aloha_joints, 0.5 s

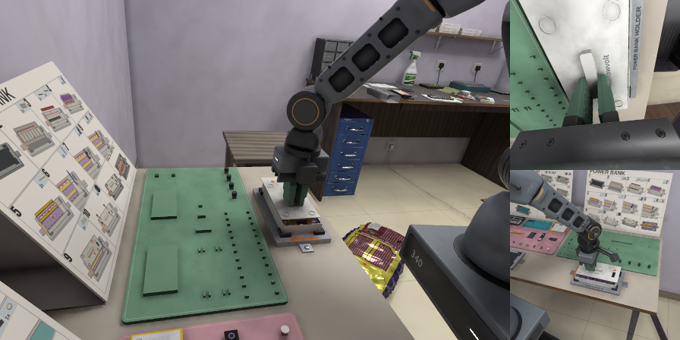R joints 25 21 121 0 38 56, 406 -161 864, 1 0 -100, -99 -16 -1, 11. Torso joints 450. Base. Camera 555 385 1192, -10 -89 -44, -99 7 9
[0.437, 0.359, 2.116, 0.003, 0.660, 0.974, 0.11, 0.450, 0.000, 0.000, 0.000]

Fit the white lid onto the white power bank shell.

[0.438, 0.366, 2.128, 0.001, 0.644, 0.974, 0.00, 0.450, 0.000, 0.000, 0.000]
